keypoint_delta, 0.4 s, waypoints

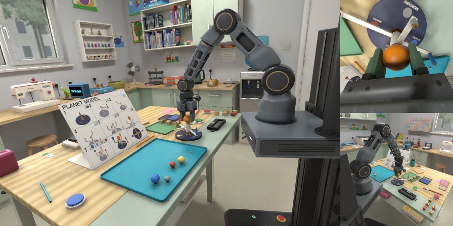R 71 337 1000, 0 100 0, 83 0 -56, 44. Base. Camera 437, -2 28 96, 100 8 0

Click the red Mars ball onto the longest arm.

R499499500488500508514500492
